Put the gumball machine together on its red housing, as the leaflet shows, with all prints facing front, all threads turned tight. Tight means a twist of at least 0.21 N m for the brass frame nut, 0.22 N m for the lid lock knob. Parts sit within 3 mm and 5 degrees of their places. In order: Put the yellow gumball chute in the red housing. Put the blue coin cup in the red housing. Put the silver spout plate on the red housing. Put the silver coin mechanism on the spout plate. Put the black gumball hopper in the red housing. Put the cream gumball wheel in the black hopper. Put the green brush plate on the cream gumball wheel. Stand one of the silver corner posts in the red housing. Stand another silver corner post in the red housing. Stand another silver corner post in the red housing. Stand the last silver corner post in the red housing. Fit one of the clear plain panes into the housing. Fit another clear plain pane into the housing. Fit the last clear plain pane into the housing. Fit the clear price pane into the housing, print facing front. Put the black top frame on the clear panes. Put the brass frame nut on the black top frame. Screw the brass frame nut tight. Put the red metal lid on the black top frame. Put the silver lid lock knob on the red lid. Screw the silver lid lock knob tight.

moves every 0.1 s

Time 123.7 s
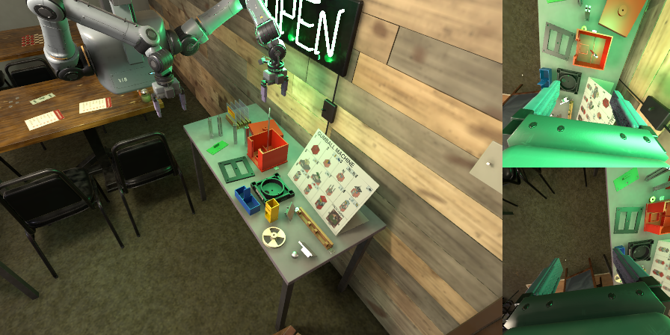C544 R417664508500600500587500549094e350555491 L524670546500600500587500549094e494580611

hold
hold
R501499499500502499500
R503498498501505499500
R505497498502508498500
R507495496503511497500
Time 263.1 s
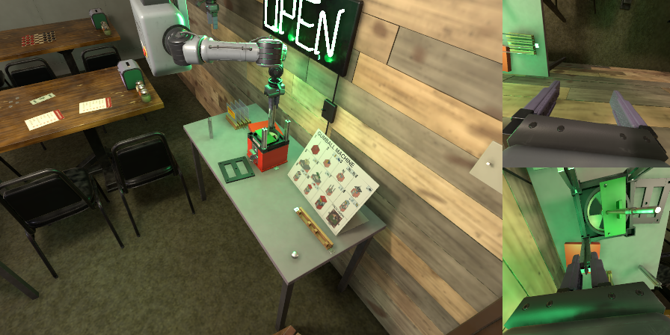C544 R528708584499600500413500451019e515607519 L437659746500600500459500591094e369569723

R499505500
R500506500
R500507499
R500504500
R500505500
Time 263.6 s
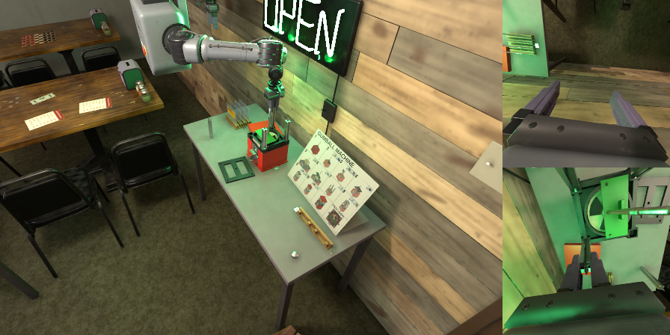C544 R528711583500600500413500451019e516608519 L437659746500600500459500591094e369568723

R500506500
R499505500
R500504500
R500500500
hold
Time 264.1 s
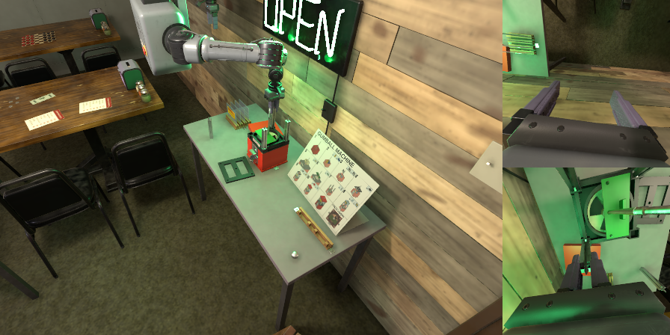C544 R528713584499600500413499451019e516609520 L437659746500600500459500591094e369568723

hold
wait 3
R499500500500500500512
hold
hold
hold
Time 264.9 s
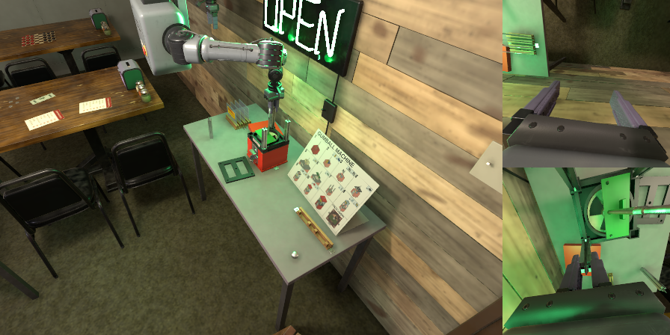C544 R528713584500600500413500451020e516609520 L437659746500600500459500591094e369568723

hold
hold
hold
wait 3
R500488500
R500477500
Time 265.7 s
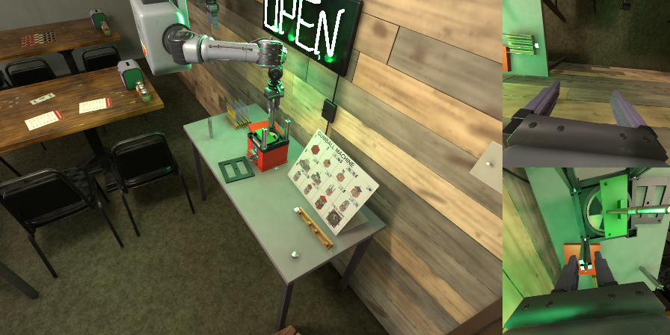C544 R527711584499600500413499451031e516608519 L437659746500600500459500591094e369568723

R500471500
R497472500500498500500
R484476503500493500500
R469482506499488500503
R456490510499484500500e502491507
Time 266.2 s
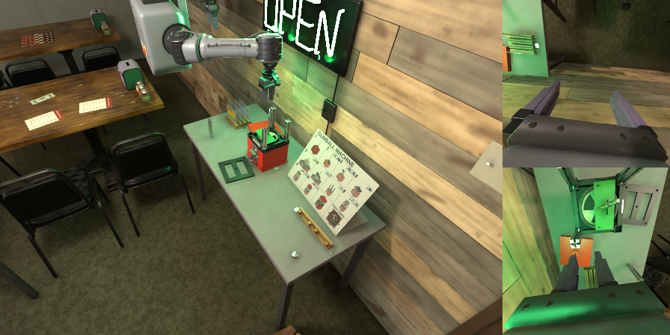C544 R520697585500600500418500443031e515602517 L437659746500600500459500591094e369568723

R448498512500481500505e503495514
R446509513500480500500e505502521
R446518513500479500507e505510531
R447521514500477501500
R448522513500475501500
